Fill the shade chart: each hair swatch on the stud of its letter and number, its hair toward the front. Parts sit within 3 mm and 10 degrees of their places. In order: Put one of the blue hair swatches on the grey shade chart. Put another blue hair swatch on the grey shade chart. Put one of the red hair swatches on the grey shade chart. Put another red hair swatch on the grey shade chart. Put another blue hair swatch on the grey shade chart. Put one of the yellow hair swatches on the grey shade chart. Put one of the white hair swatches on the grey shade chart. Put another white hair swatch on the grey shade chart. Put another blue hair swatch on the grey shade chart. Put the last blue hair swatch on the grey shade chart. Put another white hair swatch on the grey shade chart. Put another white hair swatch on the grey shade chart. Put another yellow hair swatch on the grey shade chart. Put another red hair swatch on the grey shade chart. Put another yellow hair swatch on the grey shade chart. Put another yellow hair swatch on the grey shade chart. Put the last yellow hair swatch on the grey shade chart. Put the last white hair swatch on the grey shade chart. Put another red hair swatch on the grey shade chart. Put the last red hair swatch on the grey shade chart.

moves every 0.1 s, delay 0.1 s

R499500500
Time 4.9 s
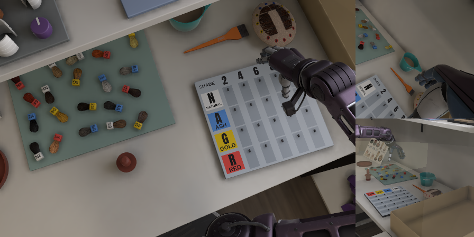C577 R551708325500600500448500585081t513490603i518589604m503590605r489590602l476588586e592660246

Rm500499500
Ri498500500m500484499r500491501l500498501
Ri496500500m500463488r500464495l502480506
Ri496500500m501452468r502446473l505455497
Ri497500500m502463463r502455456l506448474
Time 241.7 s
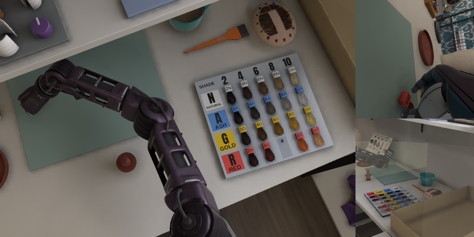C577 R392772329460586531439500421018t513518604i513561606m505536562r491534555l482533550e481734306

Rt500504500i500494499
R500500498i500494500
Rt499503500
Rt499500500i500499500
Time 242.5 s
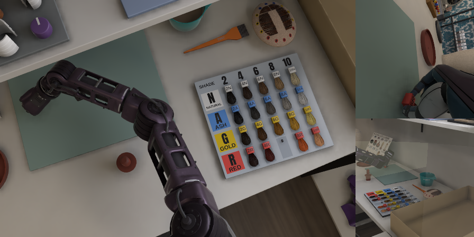C577 R392774328460586531439500421009t513523604i513552605m505536562r491534555l482533550e481734306

R501483499t501512497i502489497m500500497r500500498l501500498
R505472497501499500500r500500498
R513465493501498500500m500500497r500500498l501500498
R524465488502497501500r500500498l500500498
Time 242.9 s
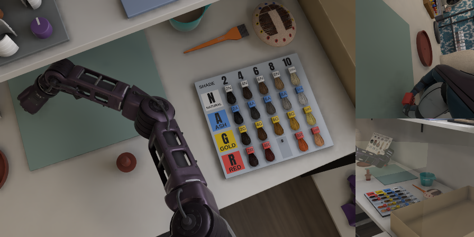C577 R393769328460586531439501421007t513524604i514552605m505537558r492534552l483533547e482732307

R536470483503495501500
R546478479504491501500i501488496m500500497r500500498l500500498
R552484477505488501500
R554491477506486501500
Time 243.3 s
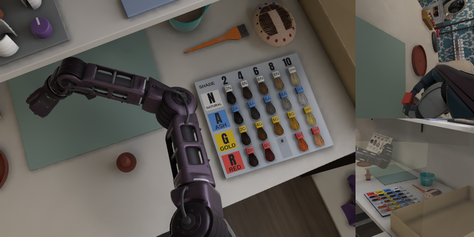C577 R406756322457584532445504417007t513524604i513552605m506537556r492534550l482533545e498730312

R556496477506484501500m500501498r500501498l500501499
R557499479506482500500
R557500480506481499500
R557500482506480499500
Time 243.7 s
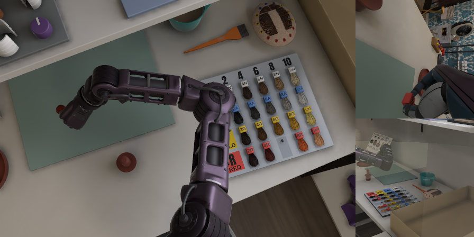C577 R428754314449581530463511408008t513524604i513552605m506537553r492534548l482533543e520725313

R556500483505480498500
R555500485504479497500
R553500486504479496500
R552500488504479496500
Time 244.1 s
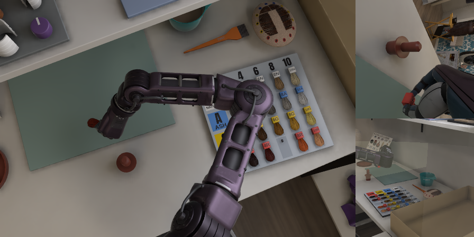C577 R450754307444580522489519402008t513524604i513552605m506538553r492535547l482534543e540712310

R551499489503479496500
R550499491502480496500
R548500492502480495500
R547500494502480495500
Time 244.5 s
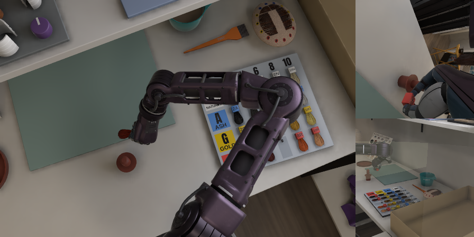C577 R471754302443582510518524405008t513524604i513552605m506538553r492535547l482534543e550691305

R546500495501480495500
R545499495501480495500
R544499496501479495500
R543499497500479494500
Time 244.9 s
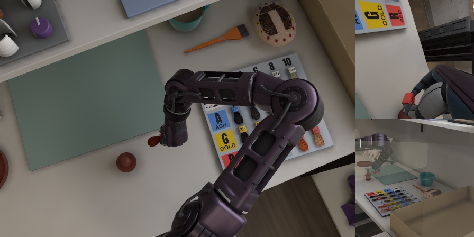C577 R490754299448585497545524414008t513524604i513552605m506538553r492535547l482534543e554678299

R542500498500480494500e497476491
R541500498499480494500e490471493
R541500499499479494500e486469494
R539500500499480495500e483472495
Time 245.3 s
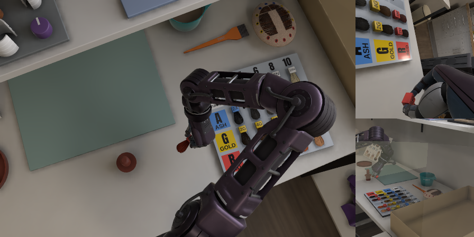C577 R508754298457589483568520430008t513524604i513552605m506538553r492535547l482534543e553668295

R538499500499480495500e481474497
R538499500499480495500e480477498
R537499501498480494500e484484499
R536500501498480495500
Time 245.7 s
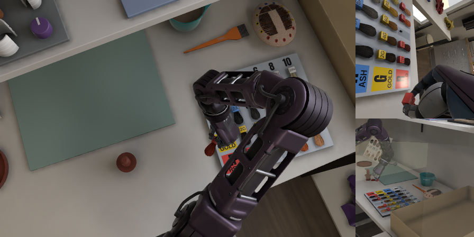C577 R524754297469591471587514452008t513524604i513552605m506538553r492535547l482534543e546657293

R535500502498480495500
R535500502497480496500
R535500502497480495500
R535501502497480496500
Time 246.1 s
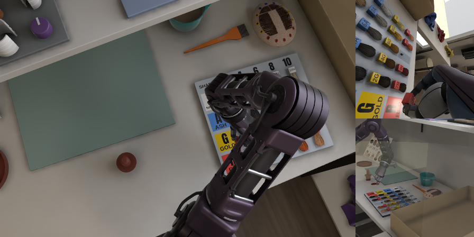C577 R540754298484591461597507477008t513524604i513552605m506538553r492535547l482534543e544654292

R536502503497480496500
R539506504496480496500
R543510505496481497500
R542517505497483497500
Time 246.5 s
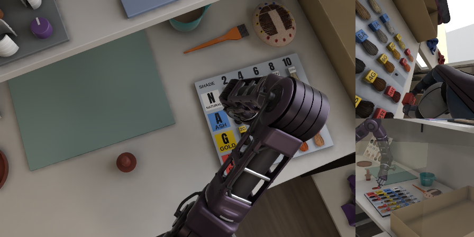C577 R556755299501589454600502505008t513524604i513552605m506538553r492535547l482534543e544654291

R537524505498487498500
R525529504499491499500
R512529502
R504522500500498499500
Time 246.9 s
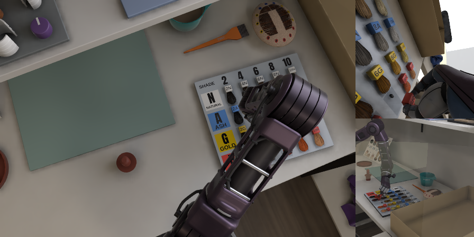C577 R571763301512587451597500524008t513524604i513552605m506538553r492535547l482534543e546660295

R500511499
hold
hold
hold
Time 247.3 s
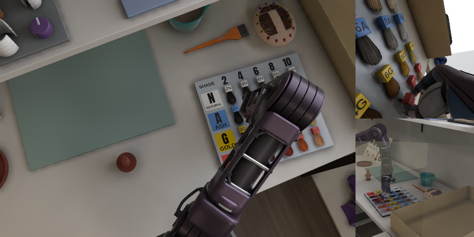C577 R572769301513586451597500525008t513524604i513552605m506538553r492535547l482534543e547666298

hold
hold
R499500500
R498500501
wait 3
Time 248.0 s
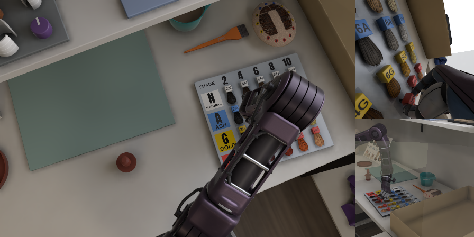C577 R572769301513586451597499525008t513524604i513552605m506538553r492535547l482534543e547666298

R498501499499499500500
R498503499498498499500
R498503500
R498503500
R499503499
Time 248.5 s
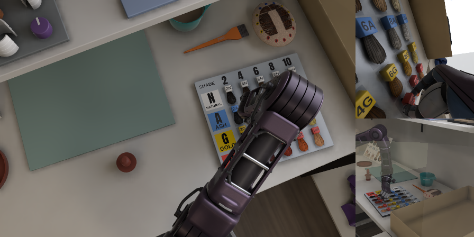C577 R572770301515585450596499527008t513524604i513552605m506538553r492535547l482534543e547667299

R499503499
R499504499
R499504499
R499503499
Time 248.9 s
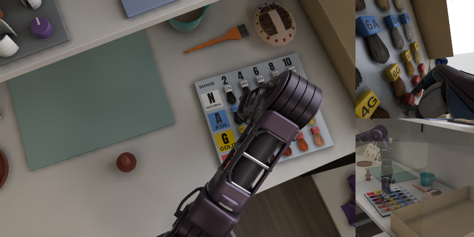C577 R571772301515585450596499527008t513524604i513552605m506538553r492535547l482534543e547669300

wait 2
Rt501506498i501494498r500501500
R499499500t501500500i500499500r500500499
Rt500498500i500502500r500499500
Rt500496500i500504500r500499500
Rt500490500i500512500m500500502r500500501l500500501
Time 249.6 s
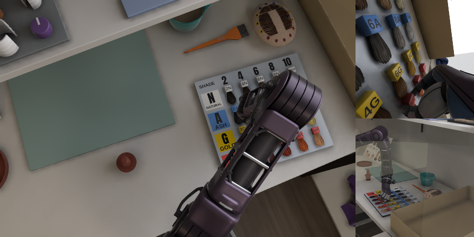C577 R571772301515585450596499527011t513522604i513554606m506538553r492534547l482534543e548669300

R499498499t500490500m500497504r500499503l501498502
R499491499t500494500i500508500m500498506r500500506l500499504
R499482499t500499500m500499506
R498472498m500501505r500500503l500500502
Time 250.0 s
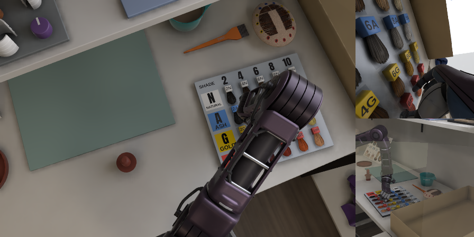C577 R571770301515585450596499527024t513513604i513564606m506535557r492533551l482532546e547668299

R495464495m500501504r500500502l500500501
R491458491499500500500r500500502l500500501
R487456488l500500501
R485459487l501500501
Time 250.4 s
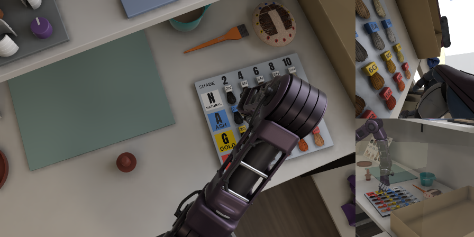C577 R569756299515585450596499527023t513514604i513565606m506536562r492534554l482532548e544656293

R486463487l500500502
R489471490l500500501
R491478492l500500501
R494488495
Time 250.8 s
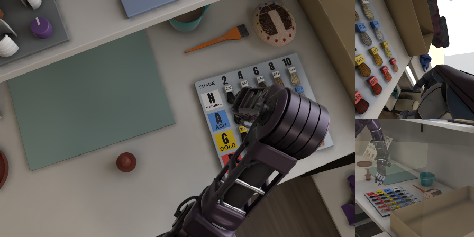C577 R564742294515585450596499527023t513514604i513565606m506536562r492534555l482532549e539643283

hold
hold
hold
hold
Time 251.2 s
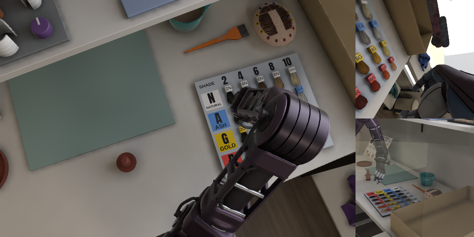C577 R563740294515585450596500527023t513514604i513565606m506536562r492534555l482532550e538641280

hold
hold
hold
hold
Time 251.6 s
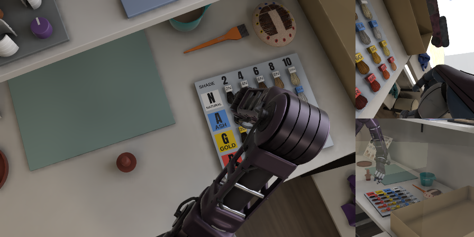C577 R563740294515585449596499527023t513514604i513565606m506536562r492534555l482532550e538641280

hold
hold
hold
hold
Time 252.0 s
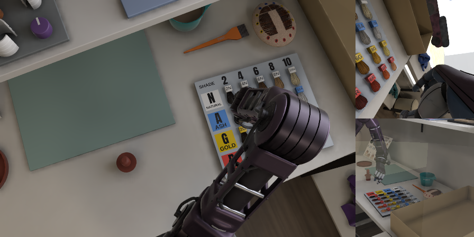C577 R563740294515585449596499527023t513514604i513565606m506536562r492534555l482532550e538641280

done
